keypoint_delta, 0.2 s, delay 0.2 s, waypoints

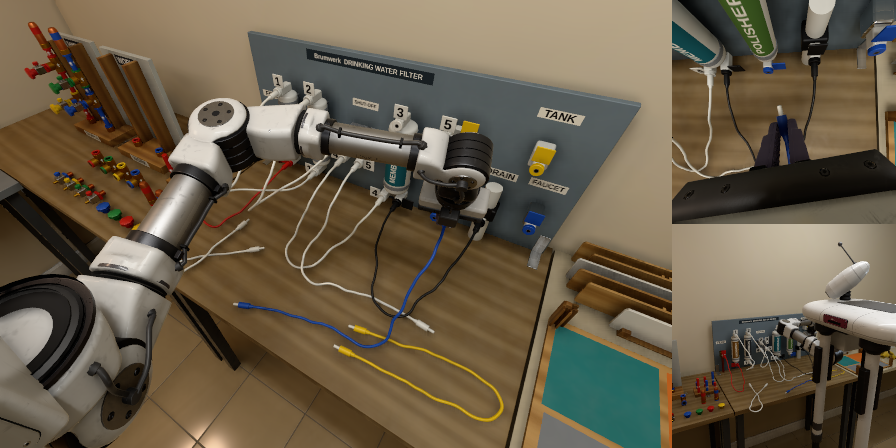R 207 489 470, 14 92 37, 93 0 -36, 12. Base. Camera 684, -3 72 69, 100 4 0

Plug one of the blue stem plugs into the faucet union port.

R604539480528501491502500495 B500500500
